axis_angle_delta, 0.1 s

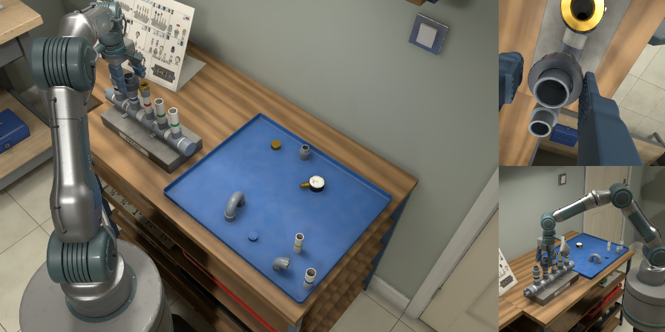R 474 402 202, 0 0 -100, -100 -10 0, 65. Base. Camera -138 -607 1209, 48 40 -78, 65 -76 1

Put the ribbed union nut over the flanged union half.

position: 0.1 0.7 0.1; rotation: 0.02 -0.03 -1.00 12.5; gripper: 7.0
base: 0.0 0.0 0.0
